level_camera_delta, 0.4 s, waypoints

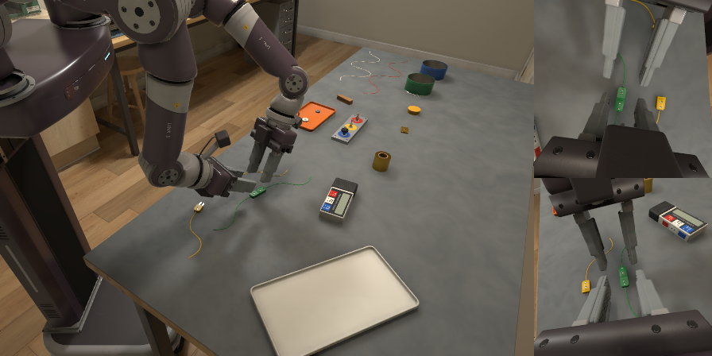R -41 519 624, 63 58 52, 63 0 -77, 38. L -4 523 661, -31 90 -29, -67 1 74, 38. Camera 586, 2 63 77, 100 -3 0

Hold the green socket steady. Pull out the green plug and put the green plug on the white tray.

R501504502500499501500 L499508500502503500500
